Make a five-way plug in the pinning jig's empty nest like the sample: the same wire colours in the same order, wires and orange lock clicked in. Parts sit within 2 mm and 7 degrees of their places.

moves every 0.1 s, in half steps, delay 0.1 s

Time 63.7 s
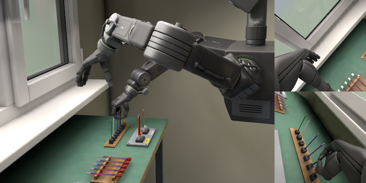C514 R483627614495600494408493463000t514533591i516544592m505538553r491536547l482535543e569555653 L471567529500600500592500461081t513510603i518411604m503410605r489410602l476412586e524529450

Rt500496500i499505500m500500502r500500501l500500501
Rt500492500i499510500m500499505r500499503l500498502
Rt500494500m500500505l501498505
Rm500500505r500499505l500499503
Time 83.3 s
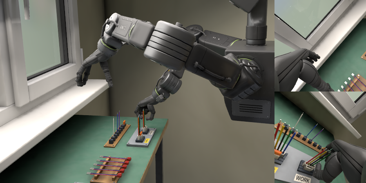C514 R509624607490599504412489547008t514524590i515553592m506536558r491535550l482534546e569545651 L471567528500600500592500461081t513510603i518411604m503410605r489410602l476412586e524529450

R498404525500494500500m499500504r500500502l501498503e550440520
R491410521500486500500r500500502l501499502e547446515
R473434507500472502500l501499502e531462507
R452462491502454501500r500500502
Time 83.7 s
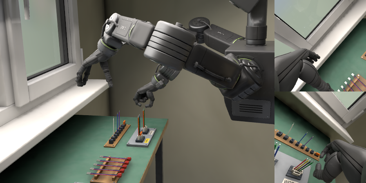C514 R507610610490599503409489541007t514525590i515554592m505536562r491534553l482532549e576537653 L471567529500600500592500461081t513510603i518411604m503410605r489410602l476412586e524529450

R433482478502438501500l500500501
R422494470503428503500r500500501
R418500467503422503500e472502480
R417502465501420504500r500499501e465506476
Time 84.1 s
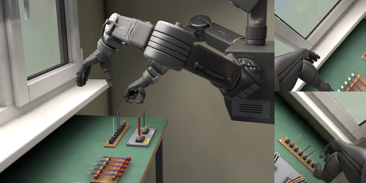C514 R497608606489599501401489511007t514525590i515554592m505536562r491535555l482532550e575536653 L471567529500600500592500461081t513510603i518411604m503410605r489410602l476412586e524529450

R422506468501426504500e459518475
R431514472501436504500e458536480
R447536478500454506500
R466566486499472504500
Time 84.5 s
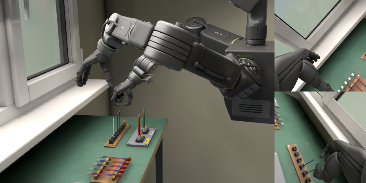C514 R484610601488599498406488468007t514525590i515554592m505536562r492534555l482532550e568540648 L471567528500600500592500461081t513510603i518411604m503410605r489410602l476412586e524529450

R482588492
R493598496
R498582499
R502550500
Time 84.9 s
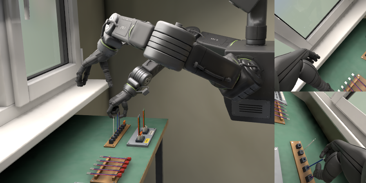C514 R481623600488599496408487463007t514525590i515554592m505536562r492534555l482532550e564548647 L471567529500600500592500461081t513510603i518411604m503410605r489410602l476412586e524529450

hold
hold
hold
hold
R502500500t501502500i500497500
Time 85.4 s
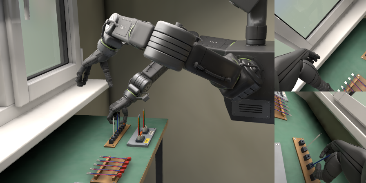C514 R481627600487599496408487463006t514525590i515553592m505536562r492534555l482532550e563553648 L471567529500600500592500461081t513510603i518411604m503410605r489410602l476412586e524529450

R502502500t500504500i500495500
Rt500504500i500495500
Rt500503500i500495499
Ri501494499
Rt501502500i501495500
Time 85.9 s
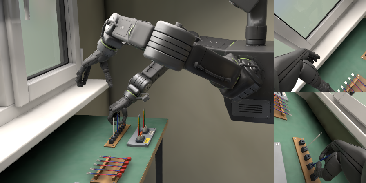C514 R481628600487599496408487463000t514529590i515547592m505536562r492534555l482532550e563553647 L471567529500600500592500461081t513510603i518411604m503410605r489410602l476412586e524529450

Rt500503500i500495500
Rt500503500i500497500
Rt500504500i500499500
Rt501506496i502493495r500500499
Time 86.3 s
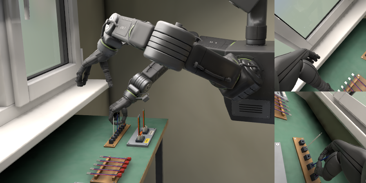C514 R481628600487599496408487463000t514531591i516544592m505536562r492534555l482532550e563553647 L471567529500600500592500461081t513510603i518411604m503410605r489410602l476412586e524529450

Rt502513491i503486489m500500498r500500497l501501498
Rt503518486i503481483m500500497
R502492500502498500500t503518487i501483485
R500480500501498498500t504519487i503481484m500500497r500500498l500500498
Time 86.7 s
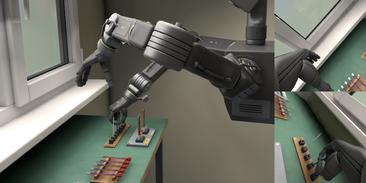C514 R481628600488599497408487463000t514532590i517543592m505536559r492534553l483533548e563553647 L471567529500600500592500461081t513510603i518411604m503410605r489410602l476412586e524529450

R500460498502500493500t504518488i504482486r500500498e496472491
R498436499502500491500t503513492i503486490m500500497r500500498l500500498e500466494
R509430504502510491500t503509495i502490493r500500498l500500498e510456500
R531438517501528496500m500500497r500500498
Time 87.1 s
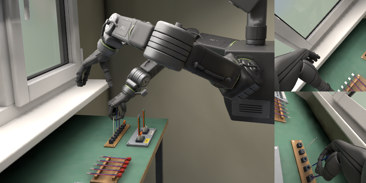C514 R480621600491600498408491463000t514532590i516543592m505536556r492534551l482533546e563549647 L471567529500600500592500461081t513510603i518411604m503410605r489410602l476412586e524529450

R552456528501546498500r500500498l500501498
R565474537500562500500t502511493i503489492m500500498r500501498
R570484542500568500500t502514491i503487490m500501498
R571490544499572502500t503516490i504485488r500501499l500501499
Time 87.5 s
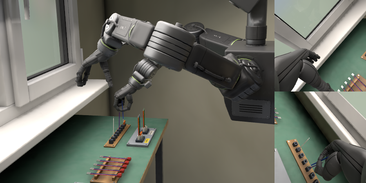C514 R490614605493600501401493492000t515532590i516543592m505537553r492534548l482534544e570543651 L471567529500600500592500461081t513510603i518411604m503410605r489410602l476412586e524529450

R573492544500572502500t503517488i504484486r500501499e531498523
R572494542500572502500t503519486i504482484e522496515
R568498534500566500500t504520486i505482484r500501499
R563508519500554500500e502498500
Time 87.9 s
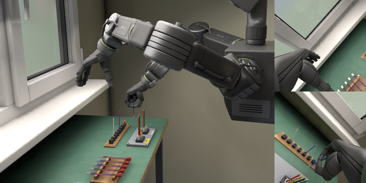C514 R501613612492600503405492531000t515532590i516543592m505537553r492535547l482535543e575543655 L471567529500600500592500461081t513510603i518411604m503410605r489410602l476412586e524529450

R553522499502538500500e487500491
R546536476e473508482
R533538469e474510486
R521526476t503516489i504485487m500501500r499501499
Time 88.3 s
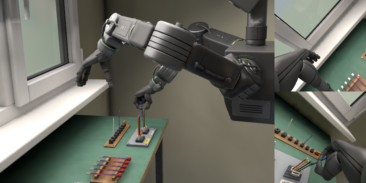C514 R508617611493600505412491546000t515532590i516543592m505537553r492536547l482535543e574543654 L471567529500600500592500461081t513510603i518411604m503410605r489410602l476412586e524529450

Rt502512493i503489492m500501499l500501499
Rt501509494i502491493
hold
hold
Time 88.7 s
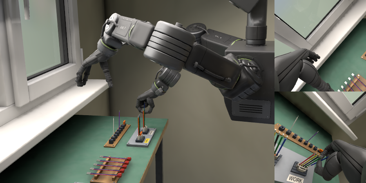C514 R509619609493600505412491546000t515532590i516543592m505538552r491536546l481536542e571545653 L471567529500600500592500461081t513510603i518411604m503410605r489410602l476412586e524529450

R501502498503500497500
R503504495505500497500
R503506495505500497500
R501506498
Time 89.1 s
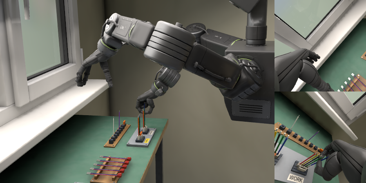C514 R510620608495600507412492546000t515532590i516543592m505538552r491536546l481536542e570545652 L471567529500600500592500461081t513510603i518411604m503410605r489410602l476412586e524529450

R502508500
R502508500
hold
hold
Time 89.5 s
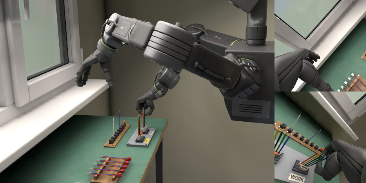C514 R510621608495600508412492546000t515532590i516543592m505538552r491536546l481536542e569545651 L471567529500600500592500461081t513510603i518411604m503410605r489410602l476412586e524529450

hold
hold
R502508501
R502518501
R502524501
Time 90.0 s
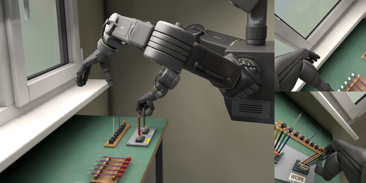C514 R510623608495600508412492546000t515532590i516543592m505538552r491536546l481536542e569546651 L471567529500600500592500461081t513510603i518411604m503410605r489410602l476412586e524529450

R502522500
R502518500
R502514500
R502512500
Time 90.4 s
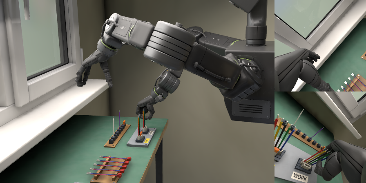C514 R510626608495600508412492546000t515532590i516543591m505538552r491536546l481536542e568548651 L471567528500600500592500461081t513510603i518411604m503410605r489410602l476412586e524529450

R502514501t502512494i502489493m500500501r500500501l501499501
R502514501t502514493i502487492
Rt503516492i503486491
Rt503517490i503484489
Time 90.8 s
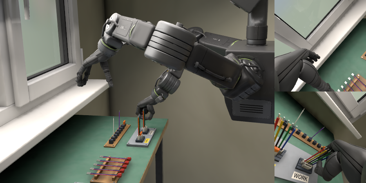C514 R509626608495600508412492546000t515532589i516543591m505538552r491536547l482535543e568549651 L471567528500600500592500461081t513510603i518411604m503410605r489410602l476412586e524529450

R502512501t504519488i504482487
Rt504520488i505482486
hold
R502510501t502511495i502490494
R502508501t501500500i500499500
R502506501t500499500i500501500
R502504501t500498500i500502500
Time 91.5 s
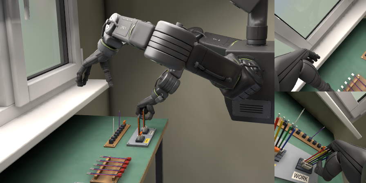C514 R509626608495600508412492546000t515532589i516543591m505538553r491536547l482535543e568549651 L471567528500600500592500461081t513510603i518411604m503410605r489410602l476412586e524529450

R502498501t500497500i500503500
R504494499t500497500i500503500
R504488501t500493502i499509501m500499504r500498502l500500502
R502480501t500495501m500500505r500499502l500499503e501482496
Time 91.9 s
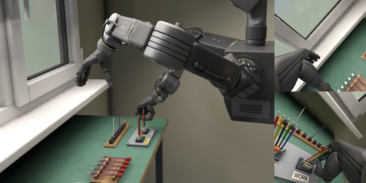C514 R510626608495600508412492546003t515527590i516548591m505538553r491536548l482535543e568549651 L471567529500600500592500461081t513510603i518411604m503410605r489410602l476412586e524529450

R502476516504492501500m500500505r500498505l501498504e514478507
R504476540514476505500t499493501i498508500m500500505r500500504l501499504e537476524
R505488561522460507500t499490501i498510500m500499504r500500502l500500503e555490540
R505502571530446511500t499492501m500499504r500500502l500500502e573520554
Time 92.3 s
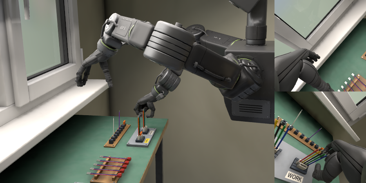C514 R510623612493599511409489539013t514521591i514557592m505538559r491534552l482533548e570546652 L471567528500600500592500461081t513510603i518411604m503410605r489410602l476412586e524529450

R505510561527450510500t499496500e568538551
R503510538518466508500t500499499r500500502
Rl500500501
Rr500500501
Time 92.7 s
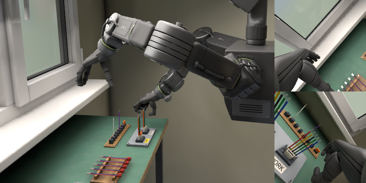C514 R510624621484596522403481513022t514515591i513563592m505537562r491534554l482533549e582550661 L471567529500600500592500461081t513510603i518411604m503410605r489410602l476412586e524529450

hold
R502498500500500500500r500499501
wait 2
Rt500498503i499503504
Rt500492510i498511511
